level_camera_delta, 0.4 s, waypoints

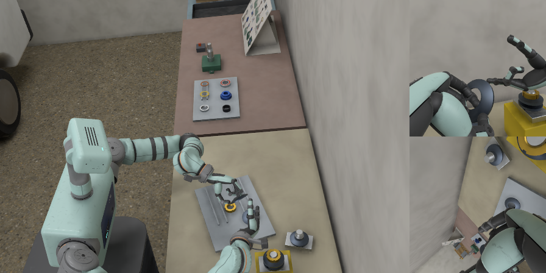R 17 1109 919, 18 -44 88, 22 89 41, 53, tips 12 -5 104, 12 84 105, 6 37 62. L -45 1159 977, 27 69 -68, -96 25 -13, 4, tips 15 -26 91, 16 -49 91, 5 -37 55. Base. Camera 1383, -8 66 75, 99 12 0

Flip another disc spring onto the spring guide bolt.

R500500500500500500499t500500500i500500500m500500499 L519459480467501489496t500496498i500503499m500499499 B500500500
